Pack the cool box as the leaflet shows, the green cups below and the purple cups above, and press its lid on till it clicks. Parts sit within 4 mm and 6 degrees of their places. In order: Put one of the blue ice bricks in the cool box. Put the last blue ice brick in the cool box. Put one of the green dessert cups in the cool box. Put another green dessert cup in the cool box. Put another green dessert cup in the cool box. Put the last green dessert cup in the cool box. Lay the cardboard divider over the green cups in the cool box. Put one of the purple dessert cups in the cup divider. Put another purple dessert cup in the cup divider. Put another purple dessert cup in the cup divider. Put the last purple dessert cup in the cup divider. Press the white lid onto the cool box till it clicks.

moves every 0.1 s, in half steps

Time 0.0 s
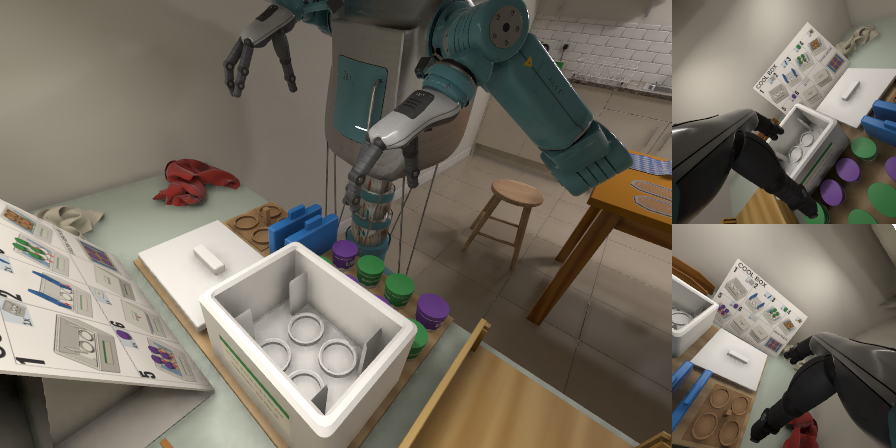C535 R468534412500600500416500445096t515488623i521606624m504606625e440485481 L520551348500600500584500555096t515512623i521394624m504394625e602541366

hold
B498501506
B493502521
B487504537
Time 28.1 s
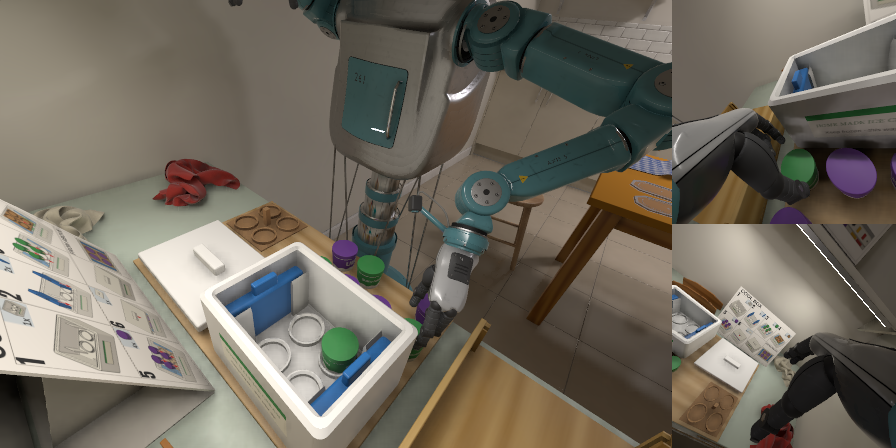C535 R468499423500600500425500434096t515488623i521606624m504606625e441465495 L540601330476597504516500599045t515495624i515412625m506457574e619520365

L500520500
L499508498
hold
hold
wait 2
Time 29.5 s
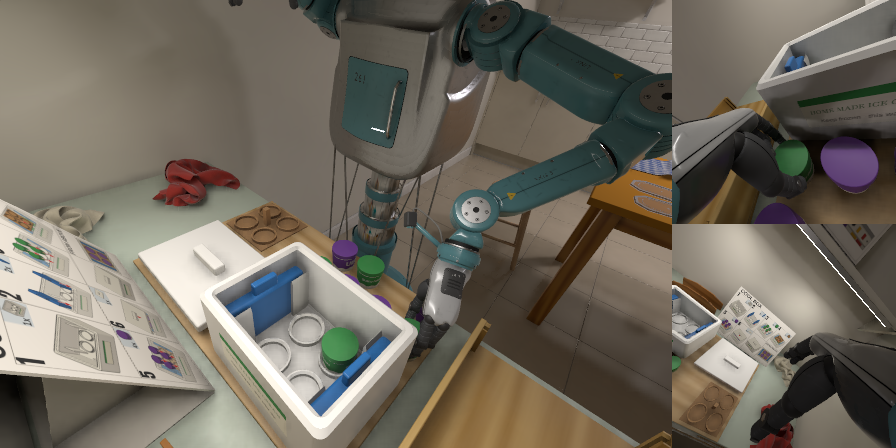C535 R468499423500600500425500434096t515488623i521606624m504606625e441465495 L539608330476597504515500599035t515487624i515418625m506457574e616523364

L500488500t501489499i501513499m500500497
L500470500t501488499i501514499m500500497
L500442500t501486498i501514498m500500497
L500418500i501514498m500500497
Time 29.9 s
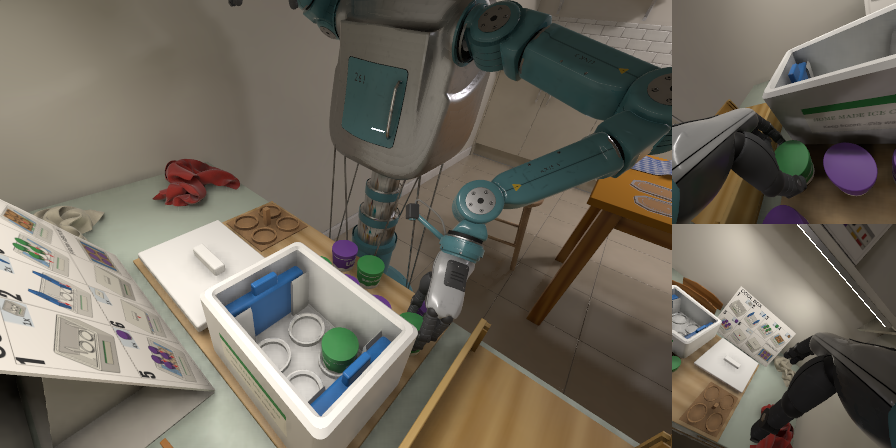C535 R468499423500600500425500434096t515488623i521606624m504606625e441465495 L539602330476597503515500599033t515487624i515420626m506456570e618520364

L498402501500496500500m500500497
L496396499500494500500m500500497
L487392498500492500500
L472394496500490500500m500500497
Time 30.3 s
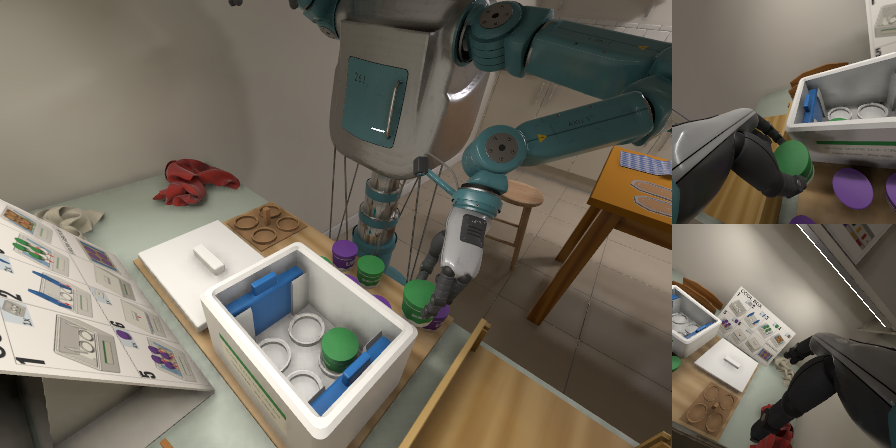C535 R468499423500600500425500434096t515488623i521606624m504606625e441465495 L538581329476597502511501599033t515487624i515420625m506456567e622512365

L449406493502490499500
L427422490502490499500
L408444487500490500500m500499498e410538462
L395464485500488500500
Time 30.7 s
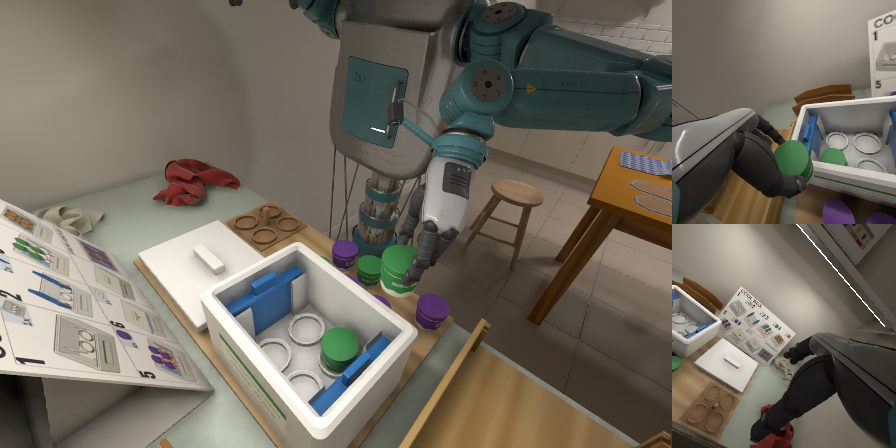C535 R468499423500600500425500434096t515488623i521606624m504606625e441465495 L527565328476597501505500600033t515487624i515420625m506456565e611517360

L390482485498488501500
L388494485498490501500
L388504483498490501500
L390510485500488500500
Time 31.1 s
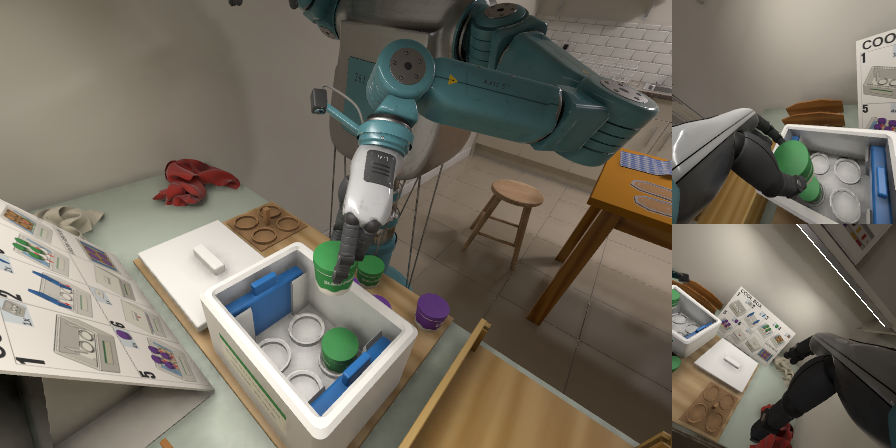C535 R468499423500600500425500434096t515488623i521606624m504606625e442465495 L504562324476597500497500600034t515487624i515420625m506455563e585525355

L397522487498490501500
L412530488498490501500e404508514
L443534491e437508514
L473528494499496503500e470510510
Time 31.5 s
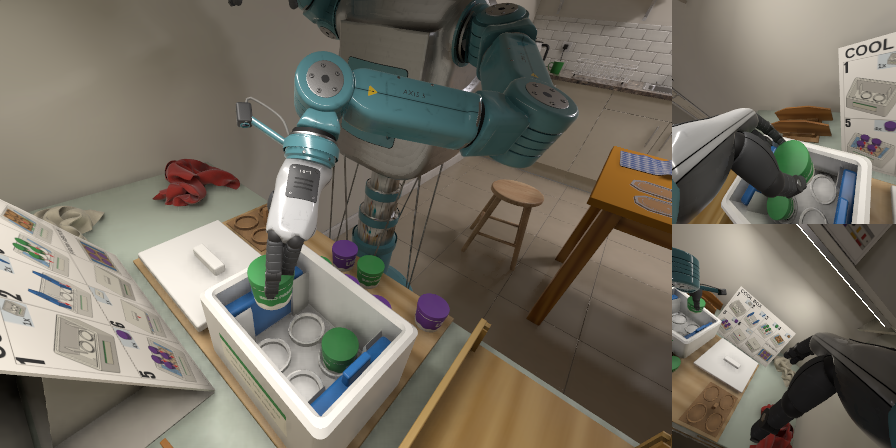C535 R468499423500600500425500434096t515488623i521606624m504606625e442465495 L484567321477597498489499599034t515487624i515420625m506455563e565527357

L492520496
hold
L500502500498500501500
hold
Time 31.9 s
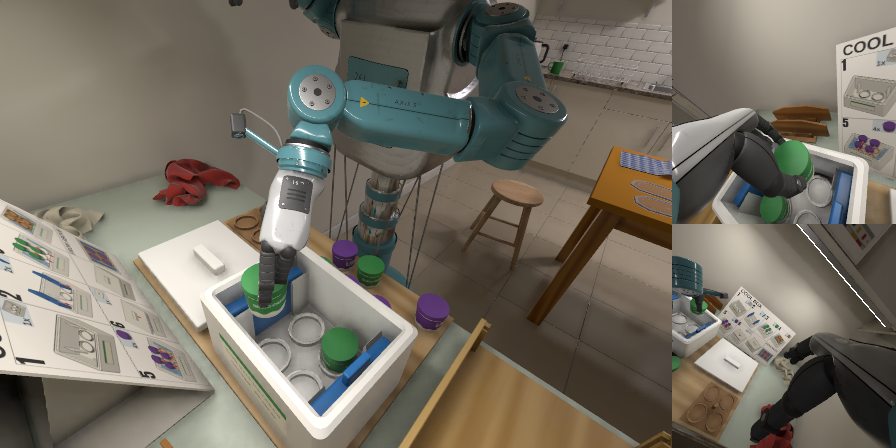C535 R468499423500600500425500434096t515488623i521606624m504606625e441465495 L482570320476597498489500599034t515487624i515420625m506455563e564528358

hold
L501514497499500503500
L501534497499498504500
L501562497
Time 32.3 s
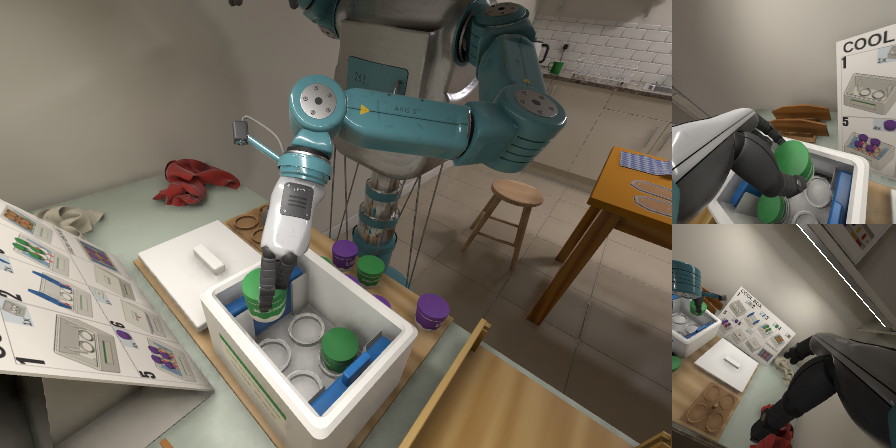C535 R468499423500600500425500434096t515488623i521606624m504606625e441465495 L482573320475597497488500599034t515487624i515420625m506455563e564530358

L500584500
L500600500
L501602502e493536517
L501586502e492528515
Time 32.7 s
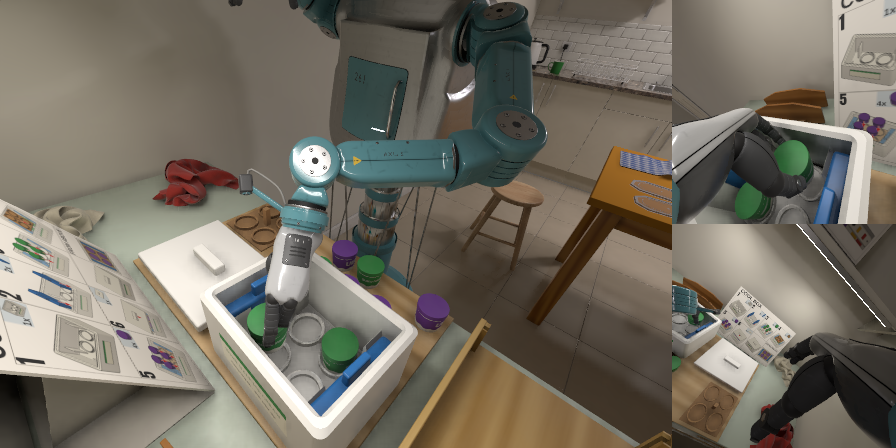C535 R468499423500600500425500434096t515488623i521606624m504606625e441465495 L482593320474597497488500599034t515487624i515420625m506455563e563538362

L500566500
L500546500
L500530500
hold
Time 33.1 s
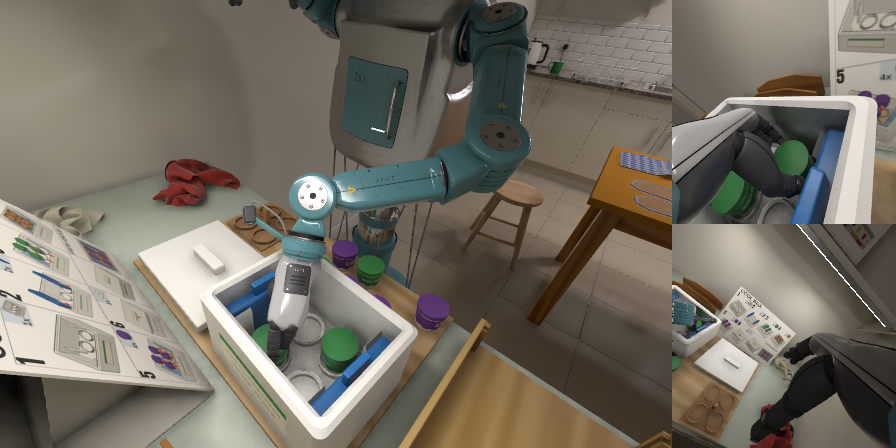C535 R468499423500600500425500434096t515488623i521606624m504606625e441465495 L482603320474597497488500599034t515487624i515420625m506455563e562542364

hold
hold
hold
L500502500t501493500i501507500
L500504500t501500500i500501500
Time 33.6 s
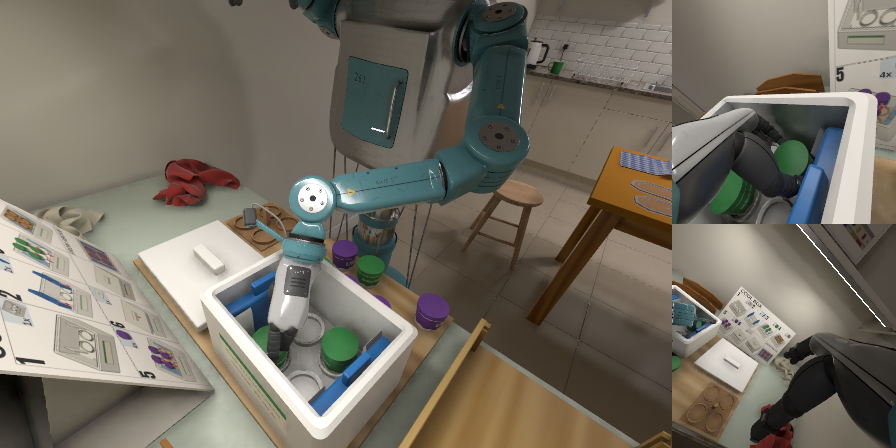C535 R468499423500600500425500434096t515488623i521606624m504606625e441465495 L482604320474597496488500599034t515487624i515420626m506455563e561542364

Lt500501500i500499500
Lt500501500i500498500
Lt500502500i500498500
Lt500503500i500498500
Lt500506500i500494500m500501504
L500498500t500504500i500495500m500500506
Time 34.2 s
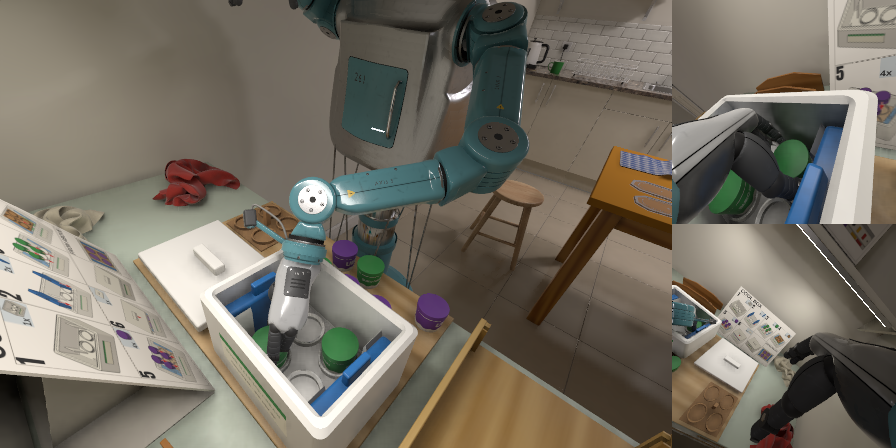C535 R468499423500600500425500434096t515488623i521606624m504606625e441465495 L482604320474597496488500599040t515491624i515417626m506455563e561542364

L500486500m500500506
L500468500m500500506
L499440498m500501505
L501418502500504500500
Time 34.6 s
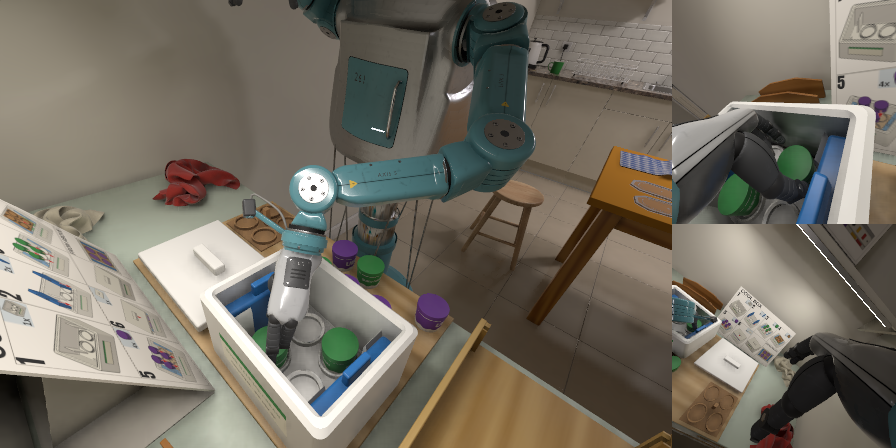C535 R468499423500600500425500434096t515488623i521606624m504606625e441465495 L482598320474597496488500599045t515494624i515412626m506456572e563540363

L509410510500516500500m500500502e535460472
L522416522499530498500e557458469
L539434538499538498500e578466475
L551452553501540497500e589472482
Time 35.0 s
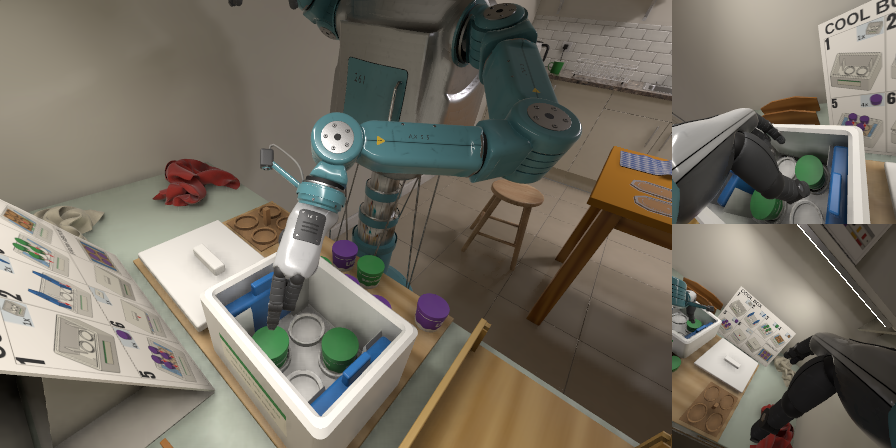C535 R468499423500600500425500434096t515488623i521606624m504606625e441465495 L486581325474597500505502600045t515494624i515412626m506456574e574532357

L560466563502540499500e593474489
L562478568502540499500e593474495
L564486570502540499500
L564492570502542499500
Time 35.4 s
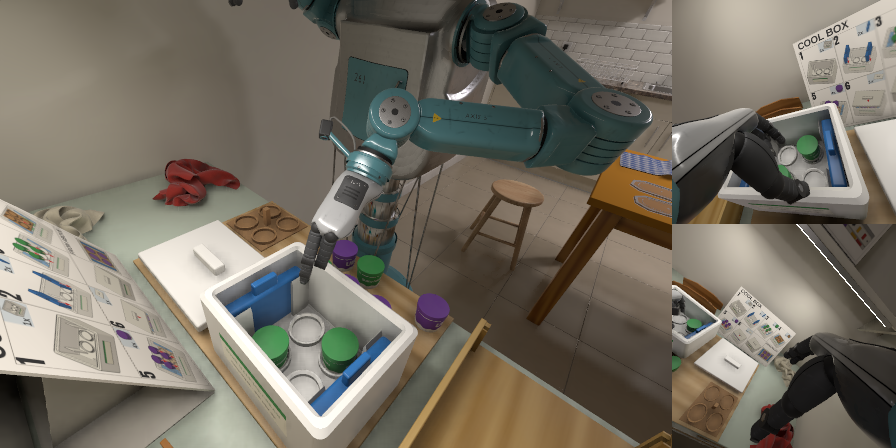C535 R468499423500600500425500434096t515488623i521606624m504606625e441465495 L499575339476597507533502594045t515494624i515412626m506456574e593527356

L565498572501542497500
L565504572501540497500
L564512570502540499500
L564520568502540499500
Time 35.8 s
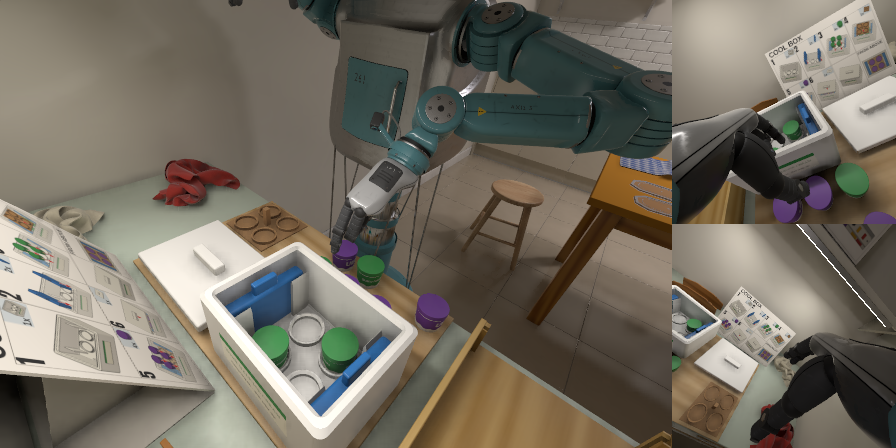C535 R468499423500600500425500434096t515488623i521606624m504606625e441465495 L512575354480597513559501581045t515494624i515412626m506456574e610521360

L561534565502542499500
L555550560502542499500
L542566547501540497500
L532578534501538497500
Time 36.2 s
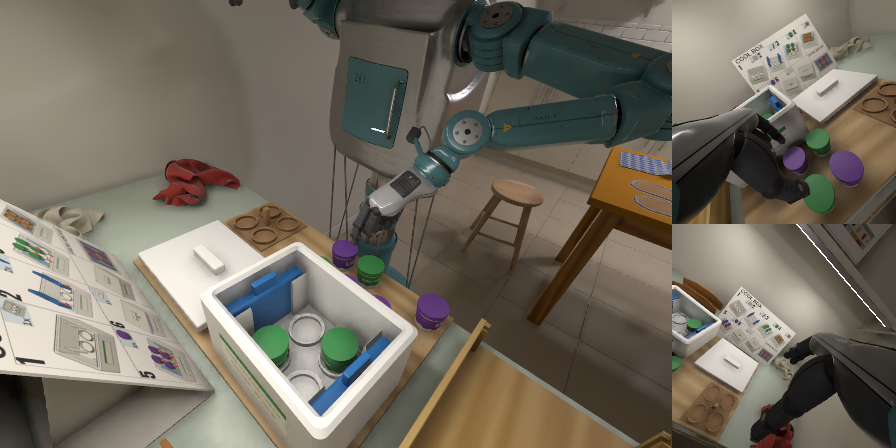C535 R468499423500600500425500434096t515488623i521606624m504606625e441465495 L523585366485597519580501560045t515494624i515412626m506456574e620516364

L519582521502536499500
L510578512500534500500
L504560505500526500500
L503540501500516500500
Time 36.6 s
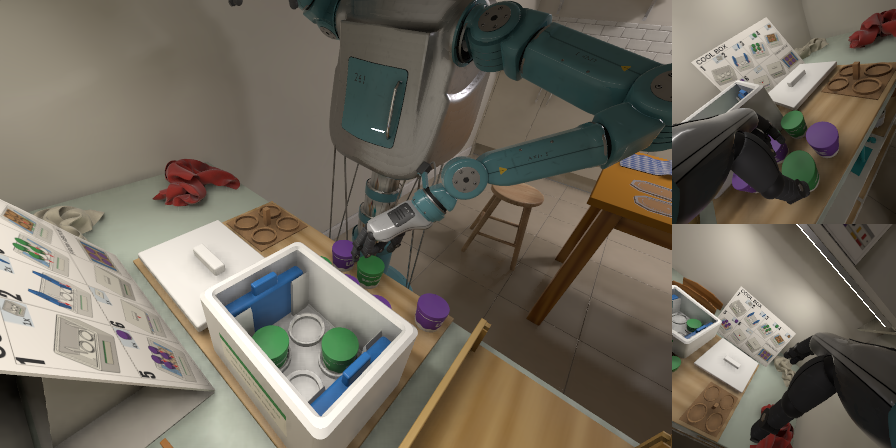C535 R468499423500600500425500434096t515488623i521606624m504606625e441465495 L526599370490597522591500541045t515494624i515412626m506456574e618521364

L500520500500508500500
L500508500
hold
hold
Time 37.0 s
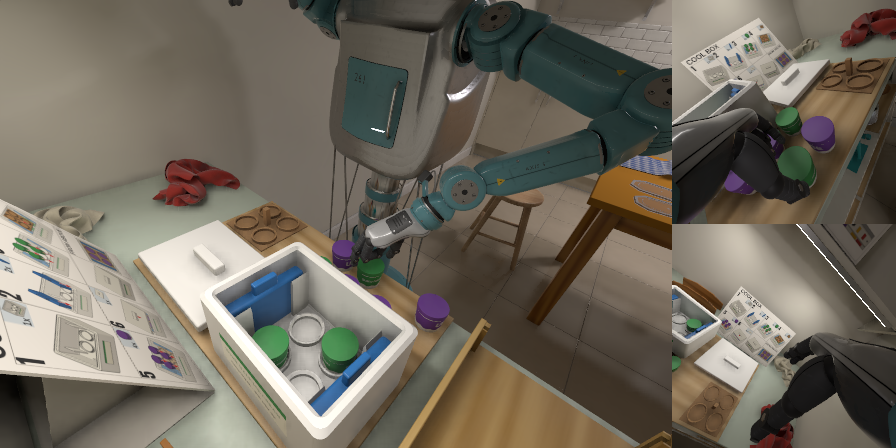C535 R468499423500600500425500434096t515488623i521606624m504606625e441465495 L526603370491597522593500536045t515494624i515412626m506456574e617522364

hold
L500514500t500495500i500504500
L500526500
L500528500502500499500t500495500i500504500
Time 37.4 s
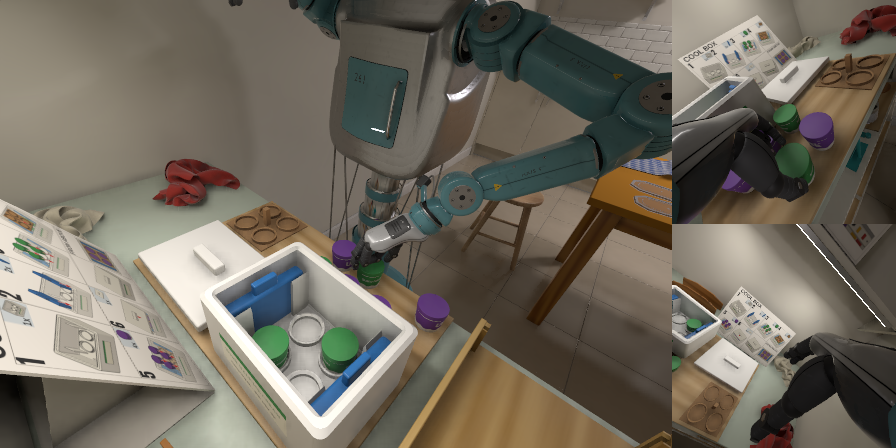C535 R468499423500600500425500434096t515488623i521606624m504606625e441465495 L526606370491597522593500536039t516490624i515416626m506456574e616523364

L500520500t500495500i500504500
Li500504500
L500504500t500496500i500500499
Lt500498500i500503500
L500498500t500493500i501508500m500500498
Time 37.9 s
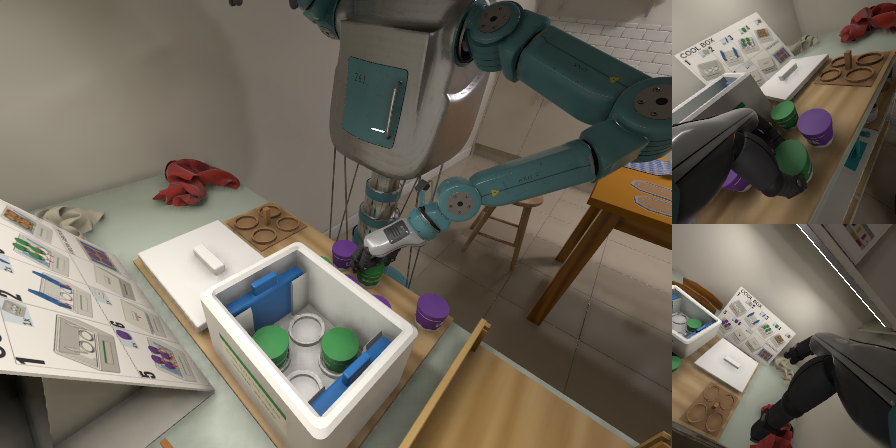C535 R468499423500600500425500434096t515488623i521606624m504606625e441465495 L526608370491597523593500536035t515487624i515417625m506456574e615525364

L500486500499502498500t500488499i501514499m500500497
L499468498500504500500m500500497
L495440497500510500500t501486498i501514498m500500497
L491416492500516500500m500500497
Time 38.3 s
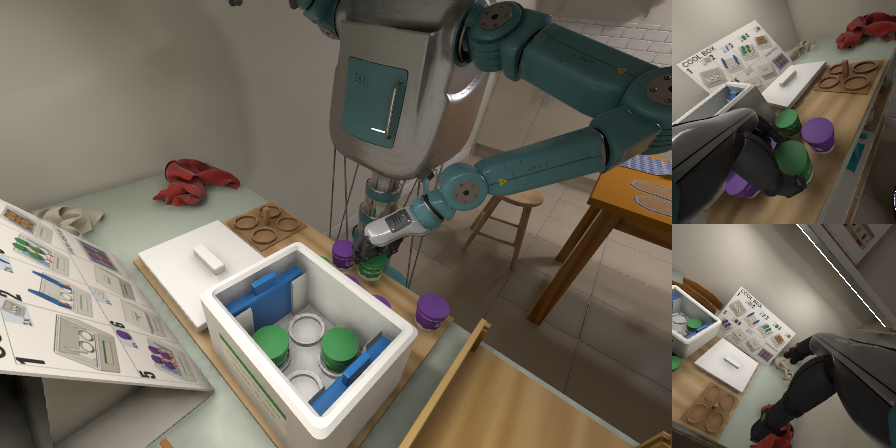C535 R468499423500600500425500434096t515488623i521606624m504606625e441465495 L526600369493597523595499532034t515487624i515419625m506456570e617521364

L484400482500518500500m500500497
L474396472500520500500m500500497
L462404460500522500500
L451416446500522500500m500500497e460494479
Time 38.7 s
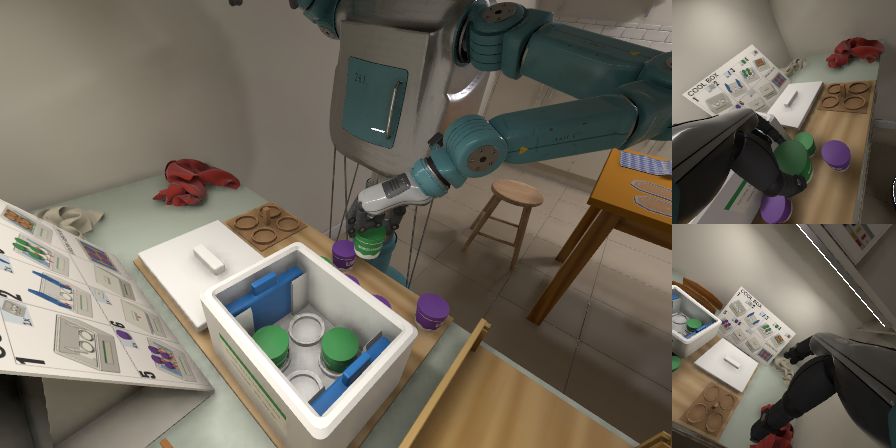C535 R468499423500600500425500434096t515488623i521606624m504606625e441465495 L520579362496597523598500517034t515487624i515419625m506456567e616515362

L439432435500522500500
L431444428500522500500m500500497
L428458424502522499500
L426466421501520502500
